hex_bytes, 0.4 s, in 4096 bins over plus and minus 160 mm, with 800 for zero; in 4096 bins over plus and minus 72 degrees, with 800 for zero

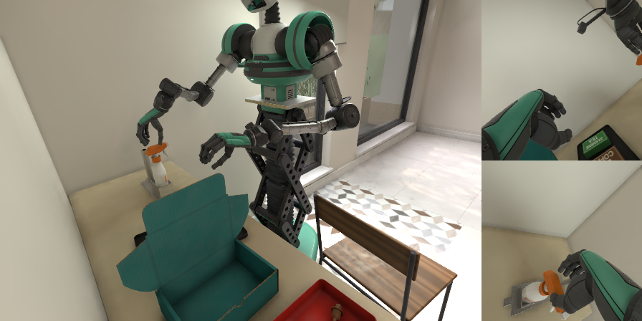R -371 330 945, 0 100 -1, -100 0 3, 42, tips 15 18 124, 21 75 125, 4 75 125, -13 76 122, -27 78 110. L -122 330 723, -65 71 -28, 66 71 26, 30, tips 15 -24 125, 21 -69 125, 4 -69 125, -13 -69 121, -27 -71 109. Base. Camera 571, -3 42 91, 100 7 0

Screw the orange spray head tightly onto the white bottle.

7F77F680081B7FF34C8F3800800800800800800800800800800800800800800800800800800800800800AF6800800800800800800800800800800800800800800800800800800
